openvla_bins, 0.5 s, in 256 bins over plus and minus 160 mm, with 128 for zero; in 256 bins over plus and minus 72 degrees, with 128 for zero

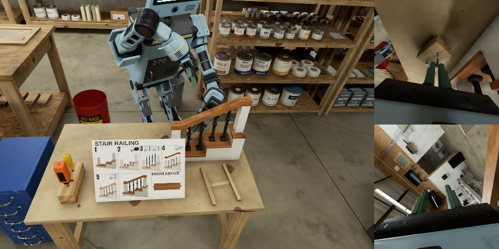R 23 -213 1158, 10 66 -74, 41 65 64, 42. L 44 24 1464, -52 67 53, 9 66 -75, 10. Base. Camera 1058, 7 -75 -66

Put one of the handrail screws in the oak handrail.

128 128 128 128 128 128 98 159 63 54 129 113 110 1 128 128 128
